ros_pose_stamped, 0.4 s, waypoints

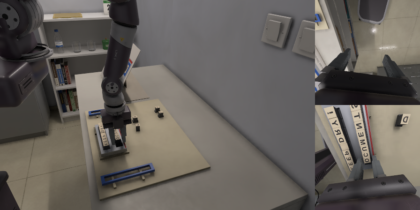R 64 -414 871, 0 0 -100, 27 -96 0, 28. L 350 -16 1031, 0 0 -100, 0 100 0, 94. Base. Camera -559 -495 1381, 86 -8 -51, -9 -100 2
right_pose: {position: {x: 0.0635, y: -0.4144, z: 0.8709}, orientation: {x: -0.991, y: -0.135, z: -0.001, w: 0.001}}
right_gripper: {position: 0.0281}
left_pose: {position: {x: 0.3499, y: -0.0163, z: 1.0313}, orientation: {x: 0.000, y: -1.000, z: -0.001, w: 0.001}}
left_gripper: {position: 0.0940}
base: {forward: 0.0000, left: 0.0000, turn_left: 0.000}

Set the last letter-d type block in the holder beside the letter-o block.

right_pose: {position: {x: 0.0640, y: -0.4149, z: 0.8782}, orientation: {x: -0.991, y: -0.137, z: -0.001, w: 0.002}}
left_pose: {position: {x: 0.3497, y: -0.0164, z: 1.0313}, orientation: {x: 0.000, y: -1.000, z: -0.001, w: 0.001}}
